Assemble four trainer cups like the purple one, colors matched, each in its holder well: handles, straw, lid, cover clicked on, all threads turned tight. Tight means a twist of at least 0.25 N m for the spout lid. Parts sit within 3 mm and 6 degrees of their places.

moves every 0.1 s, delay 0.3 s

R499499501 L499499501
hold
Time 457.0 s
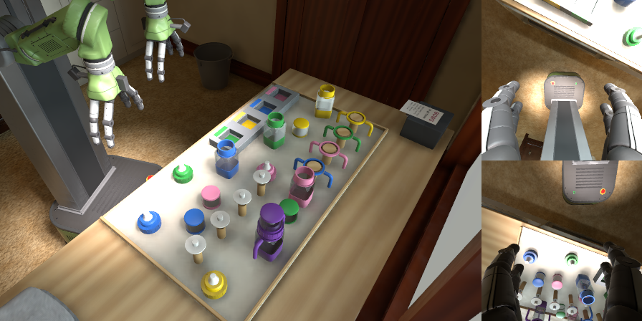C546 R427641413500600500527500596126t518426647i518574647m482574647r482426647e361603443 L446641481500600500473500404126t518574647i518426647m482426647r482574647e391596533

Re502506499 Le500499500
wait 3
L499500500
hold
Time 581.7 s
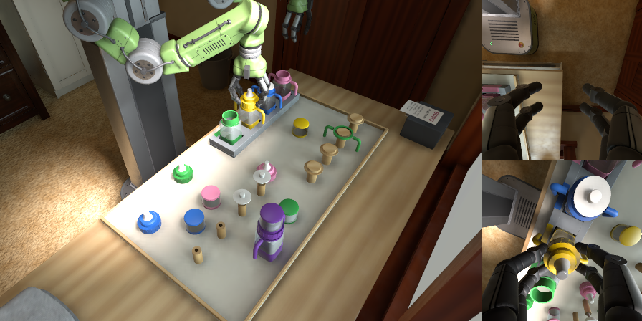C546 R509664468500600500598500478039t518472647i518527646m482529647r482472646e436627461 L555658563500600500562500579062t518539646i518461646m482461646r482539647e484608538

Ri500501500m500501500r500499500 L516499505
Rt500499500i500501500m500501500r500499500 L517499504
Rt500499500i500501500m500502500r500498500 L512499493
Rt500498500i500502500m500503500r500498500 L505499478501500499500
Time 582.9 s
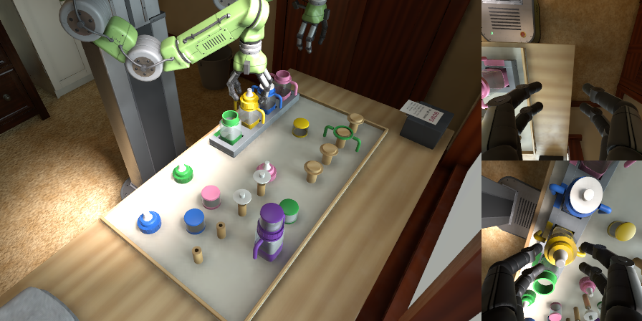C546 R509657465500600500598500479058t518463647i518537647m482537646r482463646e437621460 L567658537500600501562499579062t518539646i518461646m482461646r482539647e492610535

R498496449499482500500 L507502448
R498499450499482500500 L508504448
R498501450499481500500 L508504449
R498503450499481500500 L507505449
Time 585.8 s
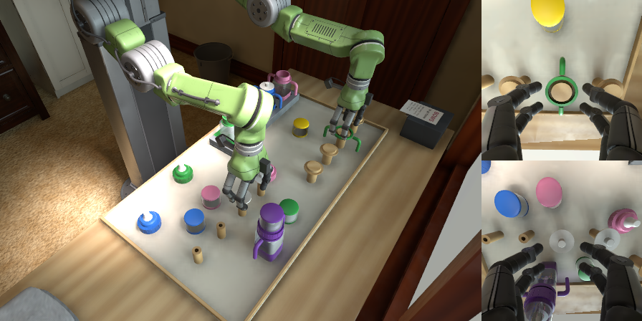C546 R506667378500600500562500579057t518464647i518537647m482537646r482463646e447612429 L580674445500600500562500579062t518539646i518461646m482461646r482539647e521604495

L499511501
L499510501
L499506501
L499503501
L499501501
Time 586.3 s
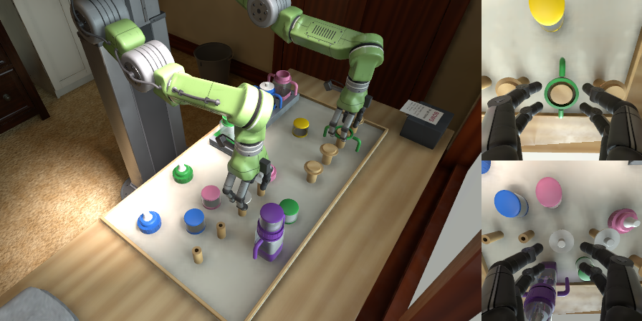C546 R506667378500600500562500579057t518464647i518537647m482537646r482463646e447612429 L580677445500600501562500579062t518539646i518461646m482461646r482539647e522604495

L499500501
hold
hold
hold
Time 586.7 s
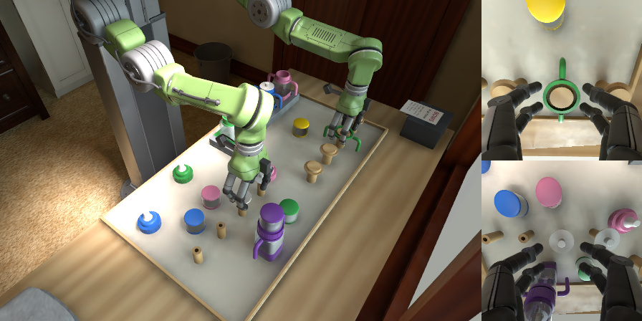C546 R506667378500600500562500578057t518464647i518537647m482537646r482463646e447612429 L580679445500600500562500579062t518539646i518461646m482461646r482539647e522604495

Lt500495501i500506501m500505501r500494500
Lt500489501i500511501m500511501r500489500
Lt500488500i500512500m500512500r500488500
Lt500488500i500512500m500512500r500489500
Lt500496498i500507498m500506498r500493498
Lt500491497i500515496m500514496r500486496
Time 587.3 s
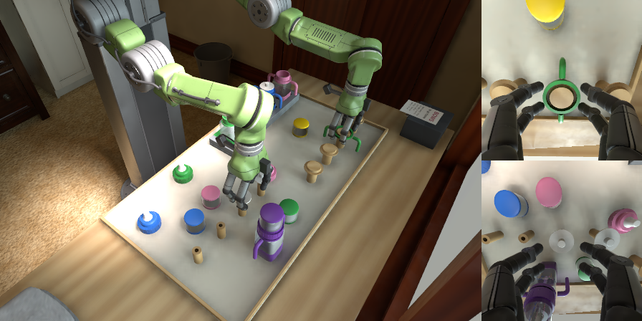C546 R506667378500600500562500578057t518464647i518537647m482537646r482463646e447612429 L580679445500600500562500579048t518532647i518468647m482468647r482532647e522604495

Lt500486495i500522493m500521493r500480493
Li500521494m500520494
L499498501t500487496i500520494
hold
L499496501
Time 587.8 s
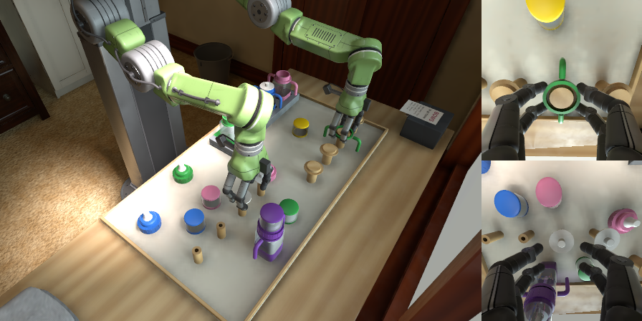C546 R506667378500600500562500578057t518464647i518537647m482537646r482463646e447612429 L580679445500600500562500579043t518529646i518470647m482470646r482529646e522604495

L499494501
L498488501
L497479501
L493470501
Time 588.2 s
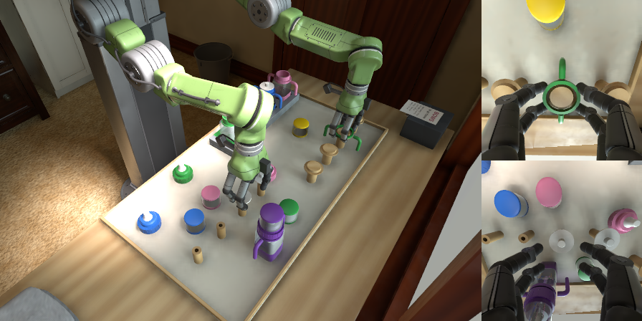C546 R506667378500600500562500578057t518464647i518537647m482537646r482463646e447612429 L580678445500600500562500579043t519529646i518470647m482470646r482529646e522604495

L486463502
L476460502
L466461502
L458467502
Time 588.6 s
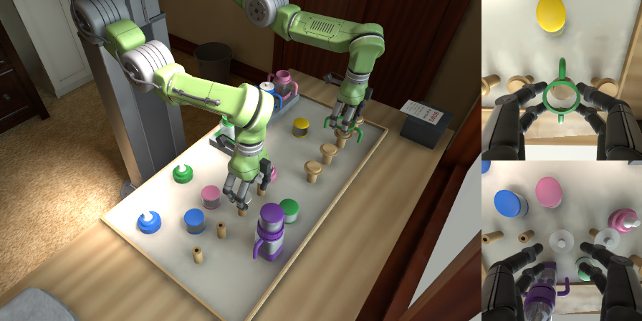C546 R506668378500600500562500578057t518464647i518537647m482537646r482463646e447612429 L577666446501600500562500579043t519529646i518470647m482470646r482529646e518604497

L454474502
L450480502
L448485502
L447490503
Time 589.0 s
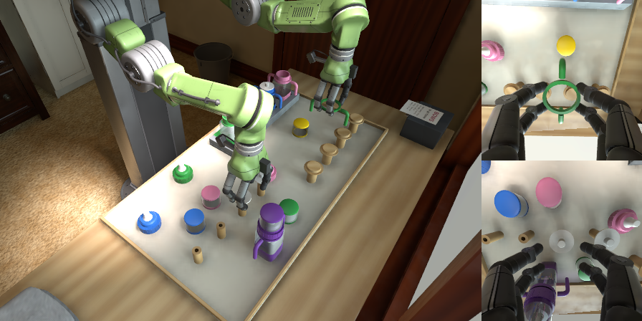C546 R506667378500600500562500578057t518464647i518537647m482537646r482463646e447611428 L563652446501600500562500579043t519529646i518470647m482470646r482529646e511605500

Re501501499 L446493503500499501500e472497515
L446495503
L446497503
L446500502
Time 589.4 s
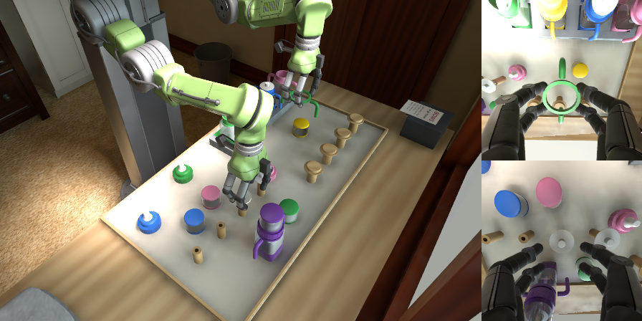C546 R506668378500600500562500578057t518464647i518537647m482537646r482463646e448612428 L538646447501600499561500579043t519529646i518470647m482470646r482529646e494606508

L446501502
L447506503
L448511503501499501500
L455519503
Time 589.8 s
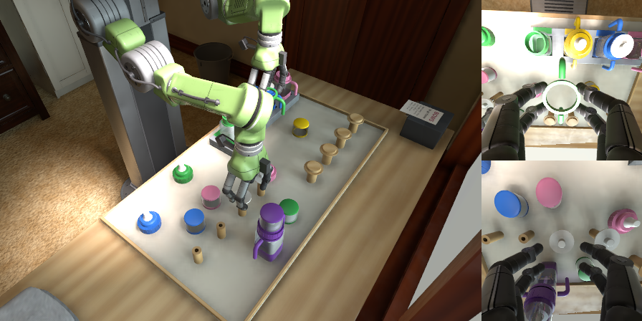C546 R506667378500600500562500578057t518464647i518537647m482537646r482463646e448612428 L515645448501600499561500579043t519529646i518470647m482470646r482529646e483608515

L468526502
L482527501
L492524501
L498518501
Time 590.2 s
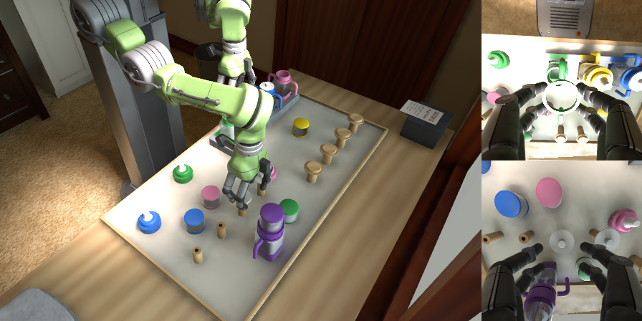C546 R506667378500600500562500578057t518464647i518537647m482537646r482463646e448612428 L497651449501600500560499580043t519529646i518470647m482470646r482529646e479612520

L499510501
L499504501
hold
hold
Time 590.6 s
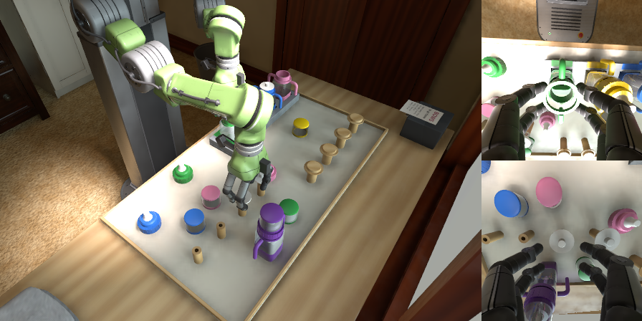C546 R506668378500600500562500579057t518464647i518537647m482537646r482463646e448612428 L494661449501600501560499580043t519529646i518470647m482470646r482529646e477619521

Li501520494m501519495r501481495
Lt499488497i501520494m501519495r501481495
Li501520494m501519495r501481495
Li501520494m501519495r501481495
R499502501t500506500i500494500m500495500r500506500 L500501500503500501500i501520494m501519495r501481495
R500507501t500511500i500489500m500489500r500511500 L501503498508500502500i501520494m501519495r501481494
R500510501t500512500i500488500m500488500r500512500 L502504496510500503500i501520494m501519495r501481494
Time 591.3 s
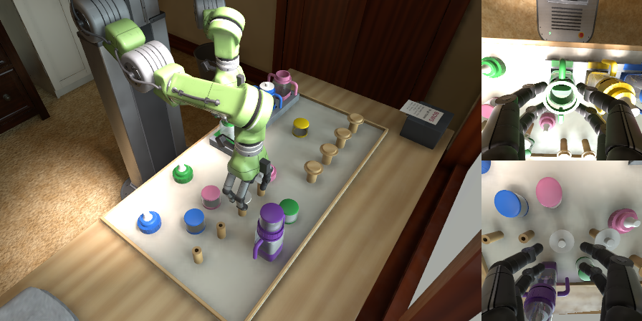C546 R506667378500600500562500578057t518464647i518537647m482537646r482463646e448612428 L494661449500600500560499580043t518529646i518470647m482470646r482529646e477619522

R500508500t500505500i500489500m500489500r500511500e500503500 L501505497510500503500i501520494m501519495r501481494e505482479
R500504500t500505500i500495500m500495500r500505500 L500503501508500502500i501520494m501519495r501481495
R499501501t500501500i500499500m500499500r500501500 L498501506i501520494m501519495r501481495
R499501502t500506498i500494498m500495498r500505498 L498501507498500499500i501520494m501519495r501481495
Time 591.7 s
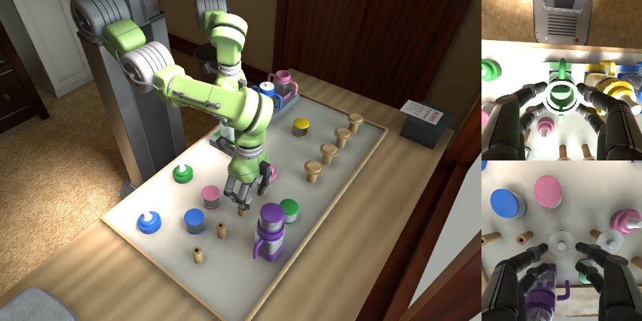C546 R506671378500600500562500579035t518475647i518526647m482526646r482474647e448613428 L494663448497599512560492579043t518529646i518470647m482470646r482529646e479614514

R499499502t500510497i500487496m500487496r500513496e501501499 L498501505494500499500i501520494m501519495r501481495e497505513
Rt500514495i500481493m500481493r500519493e500500500 L499502503492500498500i501520494m501519495r501481495
Rt500511497i500484495m500485495r500516495 L500502502490500497500i501520494m501519495r501481495
Rt500492503i500510504m500509504r500490504 L500502501491500498500i501520494m501519495r501481495
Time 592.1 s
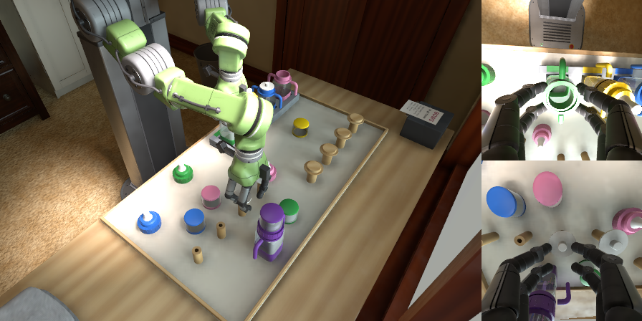C546 R506672378500600500562500578024t518480646i518520646m482521645r482480646e447613428 L494664450497599515560490579043t518529646i518470647m482470646r482529646e479614516

Rt500490503i500513504m500514506 L500501500494500499500i501520494m501519495r501481494
Rt500490502i500514503 L500501500497500499500i501520494m501519495r501481494
Rt500498500i500504500r500495501 Li501520494m501519495r501481495
L499500501499500500500i501520494m501519495r501481495
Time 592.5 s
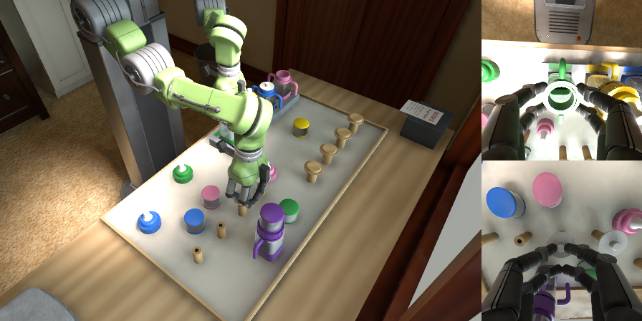C546 R506672378500600500562500578016t518483646i518515645m482513644r482487644e447613428 L494665450499600502560499580043t518529646i518470647m482470646r482529646e477618523

Rt500502500i500498500 L499499501i501520494m502519495r501481495
Ri500498500 Li502520494m502519495r502481495
Li502520494m502519495r502481495
L500501501i502520494m502519495r502481495
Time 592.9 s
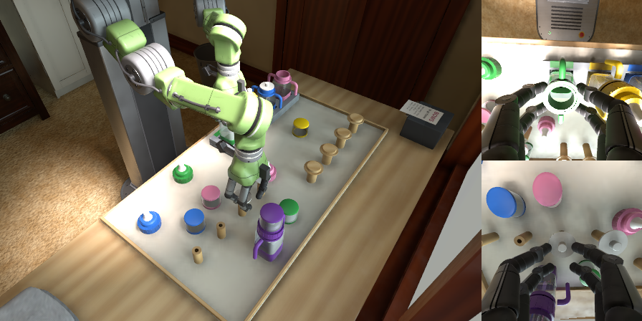C546 R506672378500600500562500578029t518478646i518523646m482521647r482479646e447613428 L494666450500600500560500580043t518529646i518470647m482470646r482529646e477618523

L500503501i502520494m502519495r502481494
L499504500i502520494m502519495r502481494
L499503500i502520494m502519495r502481495
Li502520494m502519495r502481495
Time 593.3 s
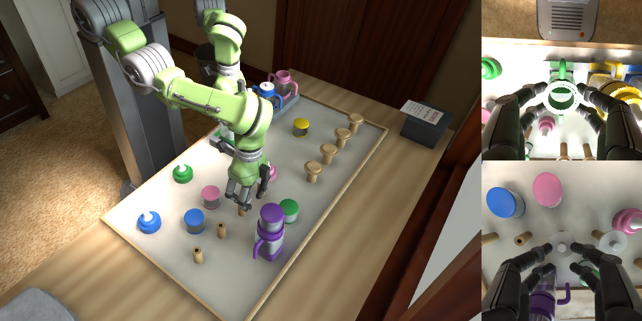C546 R506672378500600500562500578027t518479647i518521647m482521647r482479646e447613428 L494666450500600500560500580043t518529646i518470647m482470646r482529646e477619523

Li502520494m502519495r502481495
Li502520494m502519495r502481495
Li502520494m502519495r502481495
Li502520494m502519495r502481494
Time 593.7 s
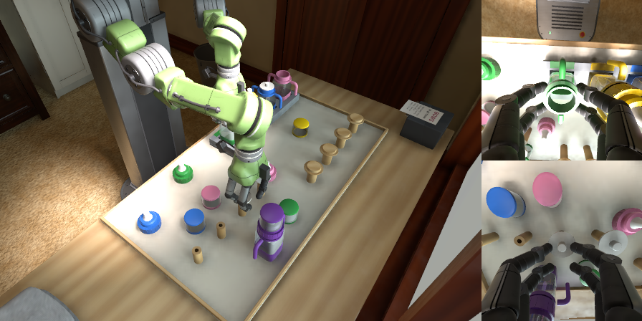C546 R506672378500600500562500578027t518479647i518521647m482521647r482479646e447613428 L494667449500600500560500580043t518529646i518470647m482470646r482529646e477619523

Rt500505500i500495500m500495500r500505500 Lt500494499i501510498m501510498r501490498
Lt500499500i500501500m500501500r500499500
Rt500505500i500495500m500495500r500505500 Lt500501500i500499500m500499500r500501500
Rt500505500i500495500m500495500r500505500 Lt500501500i500499500m500499500r500501500
Rt500505500i500495500m500495500r500505500 Lt500502500i500499500m500498500r500502500
Rt500505500i500495500m500495500r500505500 Lt500502500i500498500m500498500r500502500
Rt501500500i500499500m500495500r500505500 L500500501t500506500i500494500m500494500r500507500
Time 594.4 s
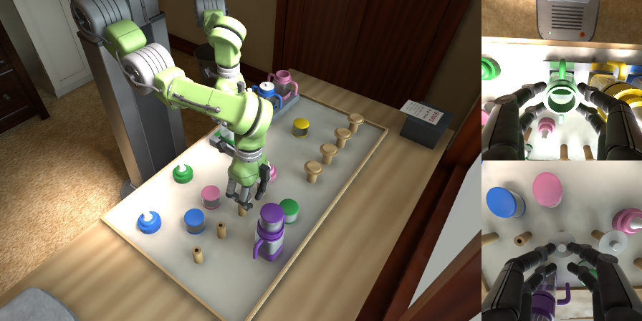C546 R506672378500600500562500578014t518485647i518515647m482515647r482485647e447613428 L494667449500600500560500580047t518531647i518468647m482468647r482531647e477619523

Rm500495500r500505500 Lm500495500r500506500
Rt500500499i500500499m500494500r500505500 Lr500504500
Rm500495500r500505500 Lt500501500i500499500r500501500
Rt500505499i500494498m500496498r500504498
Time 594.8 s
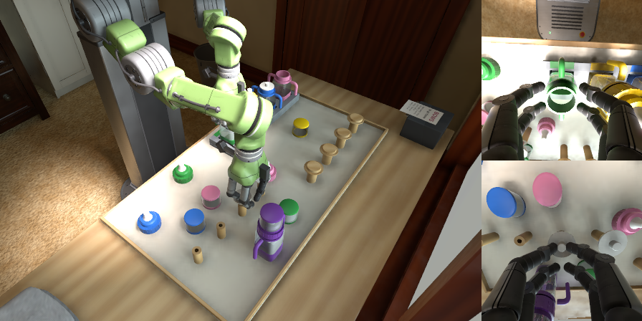C546 R506672378500600500562500578012t519486647i518514647m482510647r482490647e447613428 L494667449500600500560500580055t518536647i518465647m482465647r482535647e477619523

Rt500508497i500489496m500492495r500508495
Rt500510496i500485494m500488493r500512493
hold
hold
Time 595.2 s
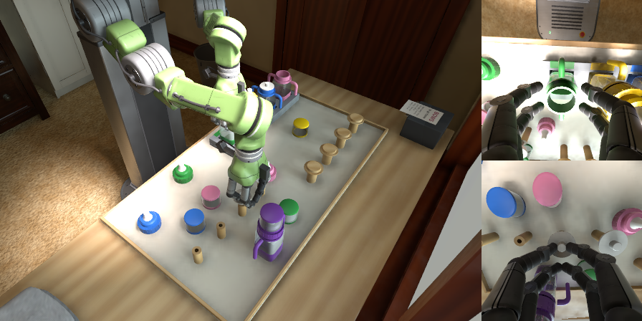C546 R506672378500600500562500578010t519487647i518514646m482506647r482493647e447613428 L494667449500600500560500580059t518537647i518463647m482463647r482537647e477619523

L499498501
hold
R500497501 L500499501
R500494501
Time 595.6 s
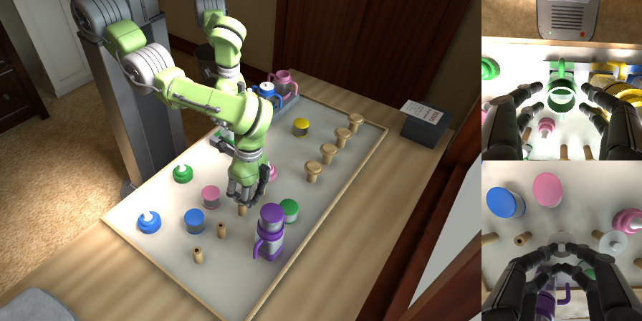C546 R506672378500600500562500578009t519488646i518513646m482505646r482494645e447613428 L494667449500600500560500580059t518537647i518463647m482463647r482537647e477619523

R499489501
R499485501
R500482501 L499499501
R500480501 L499492501
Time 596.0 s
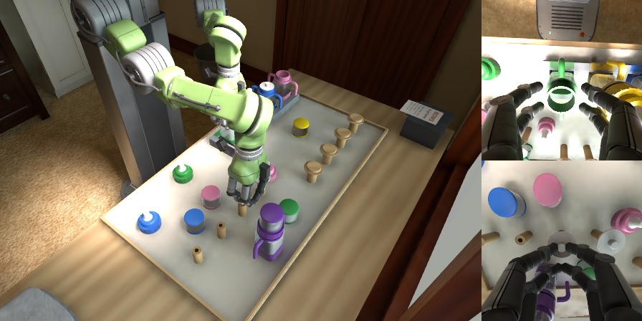C546 R506670378500600500562500579009t519488646i518513646m482505646r482494645e448613428 L494667449500600500560500580059t518537647i518463647m482463647r482537647e477619523

R499480501 L500482502
R499478501 L503472505
R499476501 L507464511500501500500
R501471505500499500500 L512463520501503500500
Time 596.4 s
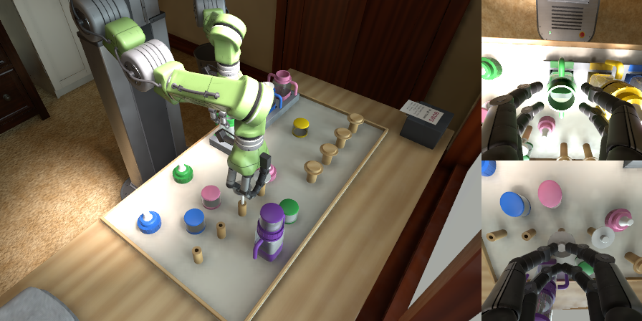C546 R506662378500600500562500579009t519488646i518513646m482505646r482494645e448611428 L494665450500600500560500580059t518537647i518463647m482463647r482537647e477619523

R503465513500498500500 L519468530501504500500
R507465525500495500500 L527477536500505500500
R510474538500493501500 L533487538500505500500
R512483547500491501500 L539494534501506500500
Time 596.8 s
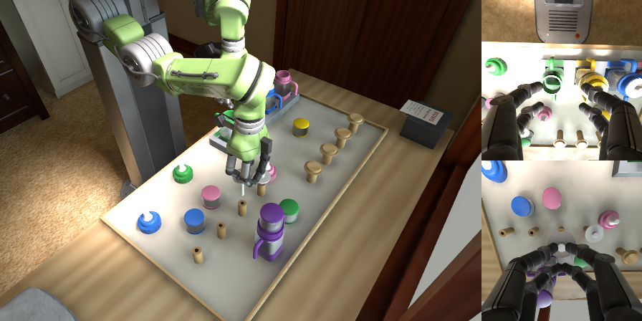C546 R506651379500600500561500579009t519488646i518513646m482505646r482494645e448607428 L498650456500600500563500578059t518537647i518463647m482463647r482537647e477612525

R513489550500490500500 L545498526501506500500
R514494550501490500500 L549500518501506499500
R514497549501490500500 L551501513501506499500
R514499550501490500500 L551501514501506499500
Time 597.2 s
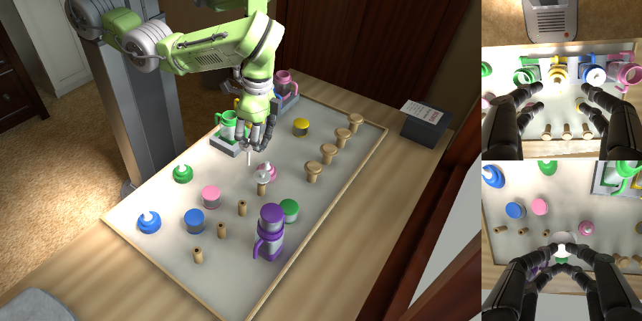C546 R512640399500600499550501587009t519488646i518513646m482505646r482494645e449602437 L517645471499600499570501572059t518537647i518463647m482463647r482537647e476605533

R513499551501491500500 L549501519500505499500
R513499552500490500500 L546501525500506499500
R513499551500490500500 L541502532500506498500e517504497
R512499551501490500500 L536503538500506498500
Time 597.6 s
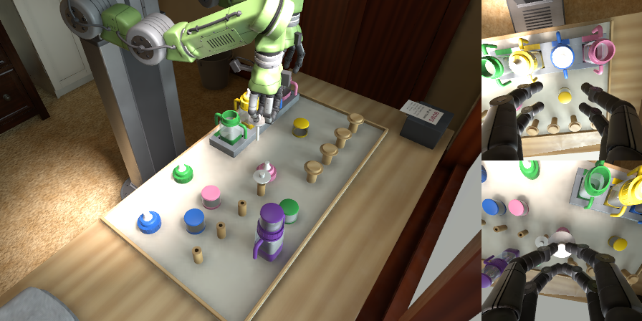C546 R519640421500600500537500593009t519488646i518513646m482505646r482494645e450603446 L539645478499600500575501566059t518537647i518463647m482463647r482537647e484603527

R513499551501490500500 L531504543500506499500
R513499550501490500500 L526504545501506499500
R513500550501490500500 L521506547501505499500
R513500550500491500500 L518506549501505499500
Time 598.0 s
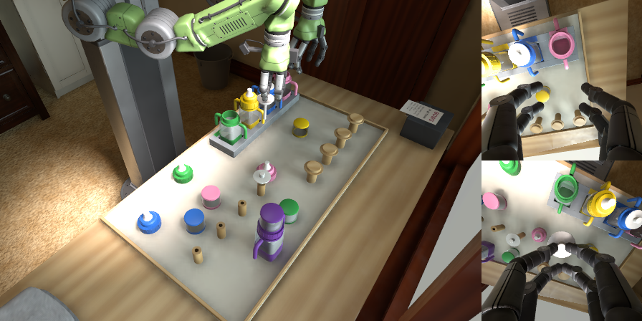C546 R525639444500600499522501598009t519488646i518513646m482505646r482494645e453603453 L555646493499600499581501558059t518538647i518463647m482463647r482537647e489604528

R513499550500491499500 L515507550501506499500
R512499550501490499500 L513508550501506499500
R512499549501490500500 L510509550500505500500
R512499549501490500500 L508509550500505500500
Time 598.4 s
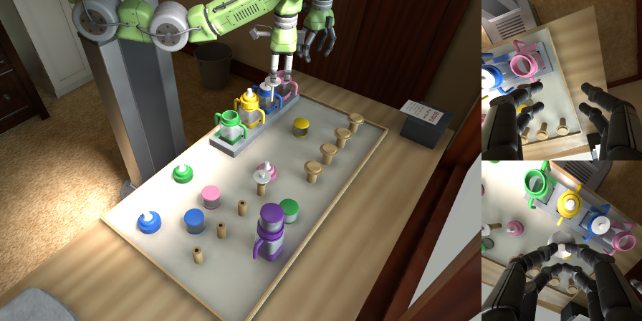C546 R532640466500600499507501600009t519488646i518513646m482505646r482494645e459602462 L564649515500600500586501551059t518538647i518463647m482463647r482537647e491604532

R513499550501490499500 L506511550501506499500
R512500547501491499500 L503511547501505499500
R510501541501492499500 L500510541501504499500
R507503532501493499500 L498508533501504500500
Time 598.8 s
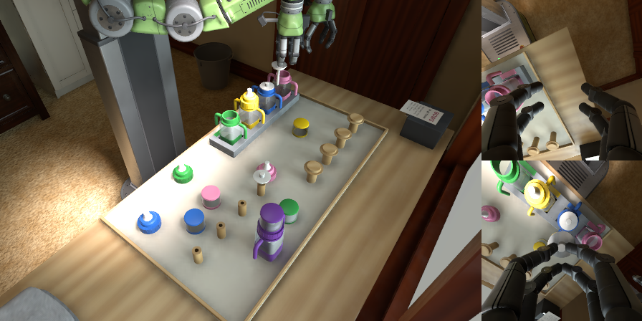C546 R537640485499600499494501600009t519488646i518513646m482505646r482494645e465601469 L569653534499600499589501545059t518538647i518463647m482463647r482537647e493604535

R505503523500495499500 L497505525501503500500
R503503515500497499500 L496503515
R501502508 L495502507501501499500
R500500503i499486495 L495501502
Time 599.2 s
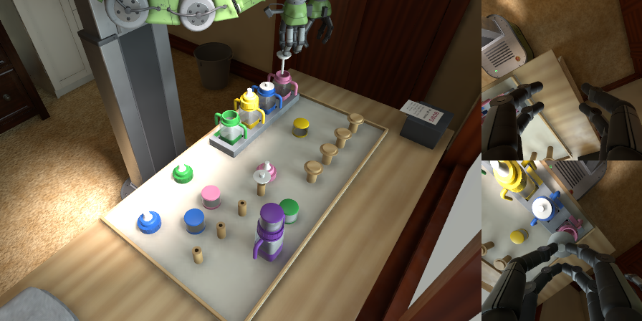C546 R542641502499600499482501598009t519488646i518513646m482505646r482494645e471598478 L569658551499600499592501539059t518538647i518463647m482463647r482537647e494605538

R499499501
Ri499486495
Ri499486494
Ri499486494
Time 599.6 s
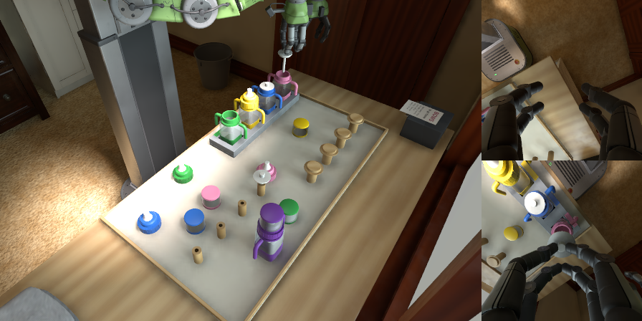C546 R543642506500600499480501598009t519488646i518513646m482505646r482494645e472597480 L568659554500600500593500538059t518537647i518463647m482463647r482537647e493606539

Ri499486494
Ri499486494
R498499498i499486494 L498499499
Ri499486494
R498499499i499486494
R498499500500499500500i499486494
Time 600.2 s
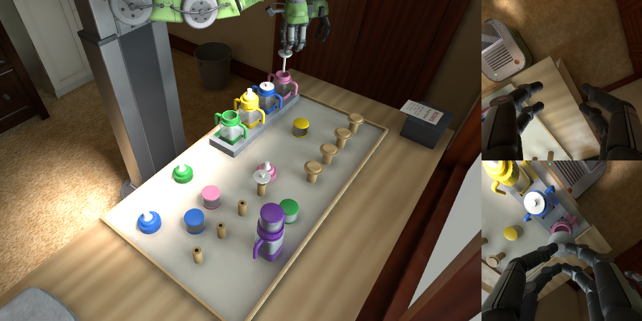C546 R543642506500600500480500598008t519488646i518512646m482505646r482494645e472597480 L568659554500600500593500538059t518538647i518463647m482463647r482537647e493606539

Ri498486494
R498501500i498486494
R498509500i498486494
R498519501i498486494
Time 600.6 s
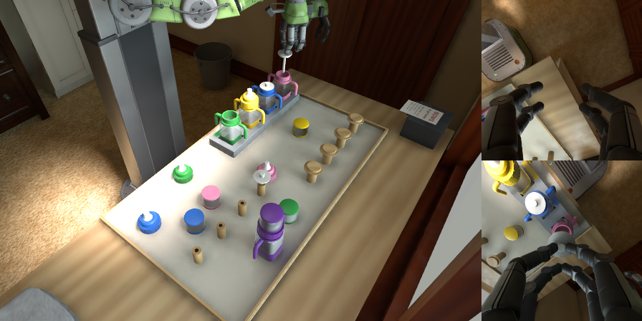C546 R543642505500600500480500598008t519488646i518512646m482505646r482494645e472598480 L568659554500600500593500538059t518537647i518463647m482463647r482537647e492606539

R499527501i498486494
R499530500i498486494
R499527499i498486494
R499521499i498486494
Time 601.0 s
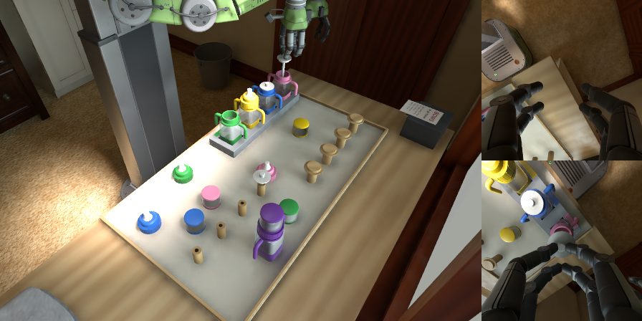C546 R543650506500600499480501598008t519488646i518512646m482505646r482494645e471601480 L568659554500600500593500538059t518537647i518463647m482463647r482537647e492606539

R498514500i498486494
R498509500i498486494
R498505500i498486494
R499502499i498486494
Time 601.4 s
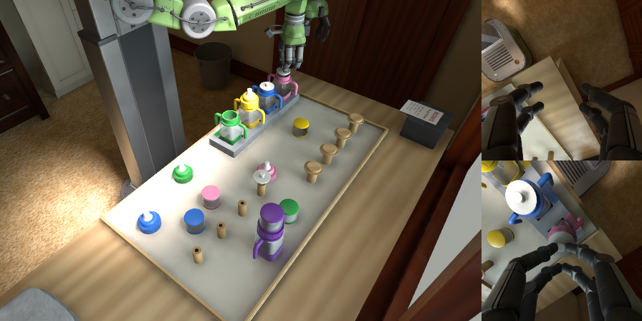C546 R543659506500600499480501598008t519488646i518512646m482505646r482494645e471604480 L568659554500600500593500538059t518537647i518463647m482463647r482537647e492606539

Ri498486494
Ri498486494
Ri498486494
Ri498486494
